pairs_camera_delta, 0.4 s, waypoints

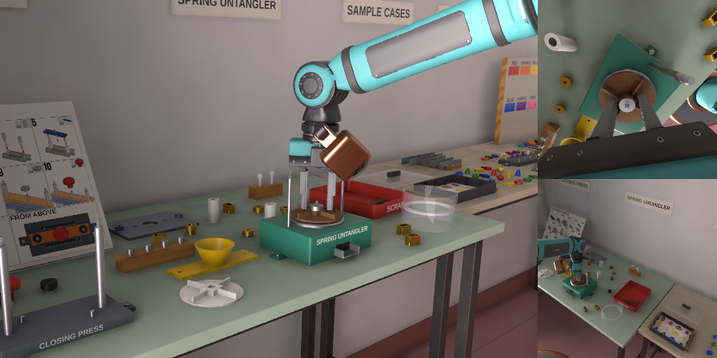R 92 45 1173, -2 97 22, 100 4 -5, 38. Camera 396, 2 -97 -23

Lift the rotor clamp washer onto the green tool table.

position x=+0 y=+0 z=+0 grip=-19
